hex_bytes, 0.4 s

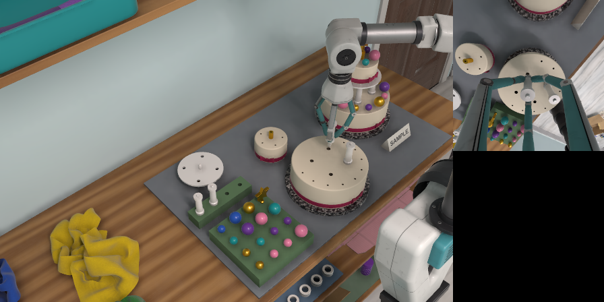R 257 997 1042, 0 100 0, 67 0 -75, 14, tips 0 -15 199, 11 6 199, -12 6 199. Camera 1158, -3 71 70, 100 4 0

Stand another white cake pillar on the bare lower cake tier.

8007FE8D88008007FFFFF800800800800800800800800800
